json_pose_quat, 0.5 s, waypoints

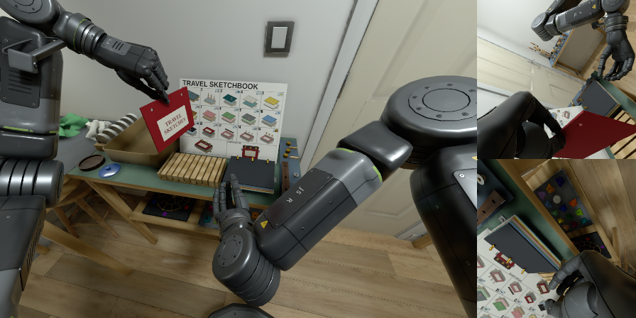R 435 44 928, 97 22 13, 10 11 -99, 13, tips 15 33 125, 21 61 125, 4 60 126, -13 61 122, -28 63 109. L 549 222 1102, 36 -23 -91, 18 97 -18, 0, tips 14 -40 124, 16 -52 125, 6 -45 63, -10 -43 56, -22 -42 51. Base. Head 4 33. Camera 172 8 1260, 73 6 -68, 7 -100 -1
{"right": {"position": [0.435, 0.044, 0.928], "rotation": [0.606, -0.499, 0.433, -0.443], "gripper": 0.013, "thumb": [0.015, 0.033, 0.125], "index": [0.021, 0.061, 0.125], "middle": [0.004, 0.060, 0.126], "ring": [-0.013, 0.061, 0.122], "little": [-0.028, 0.063, 0.109]}, "left": {"position": [0.549, 0.222, 1.102], "rotation": [0.190, 0.071, 0.974, -0.105], "gripper": 0.000, "thumb": [0.014, -0.040, 0.124], "index": [0.016, -0.052, 0.125], "middle": [0.006, -0.045, 0.063], "ring": [-0.010, -0.043, 0.056], "little": [-0.022, -0.042, 0.051]}, "base": [0.000, 0.000, 0.000], "head": [0.068, 0.571]}

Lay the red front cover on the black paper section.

{"right": {"position": [0.428, 0.066, 0.939], "rotation": [0.746, -0.458, 0.305, -0.376]}, "left": {"position": [0.516, 0.220, 1.095], "rotation": [0.132, 0.093, 0.944, -0.287], "thumb": [0.018, -0.055, 0.118], "index": [0.019, -0.038, 0.119], "ring": [-0.010, -0.042, 0.056], "little": [-0.021, -0.041, 0.052]}}
